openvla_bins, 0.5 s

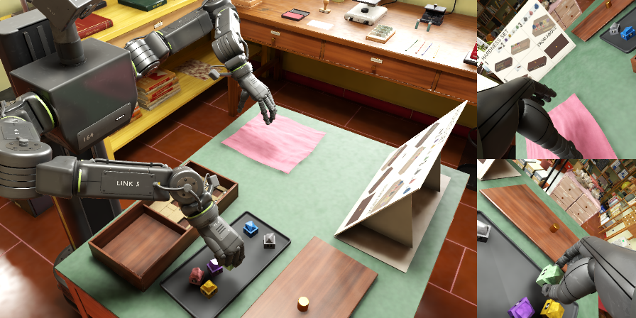R -20 215 880, 0 76 65, 80 38 -46, 11, tips 13 22 105, 13 56 105, 5 37 56, -8 33 51, -18 33 46. L 44 -125 1174, 0 76 64, -82 -37 43, 81, tips 13 10 103, 18 -89 104, 3 -90 105, -11 -90 102, -24 -88 86. Base. Camera 1630, 0 -77 -64

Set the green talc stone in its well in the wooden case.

114 67 194 127 127 127 0 128 129 127 128 128 128 128 129 127 128 129 127 128 129 127 128 128 128 128 128 128 255 128 128 128 128 128 128 128 128 128 128 128 128 128 128 128 128 128 128
